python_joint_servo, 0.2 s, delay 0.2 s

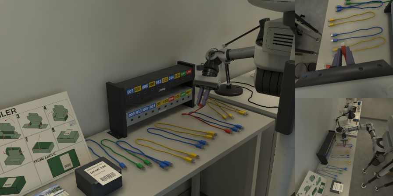R joints 79 93 -104 95 -48 80 79, 647 -157 902, -18 60 -78, 96 29 0, 13. Torso joints 672. Camera -183 848 1457, 71 -60 -38, -65 -76 -3
arm.servo_j([1.382, 1.630, -1.820, 1.653, -0.836, 1.399, 1.379])
arm.gripper.move(0.013)
torso.move(0.672)

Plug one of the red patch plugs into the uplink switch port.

arm.servo_j([1.515, 1.590, -1.812, 1.739, -0.750, 1.088, 1.686])
arm.gripper.move(0.000)
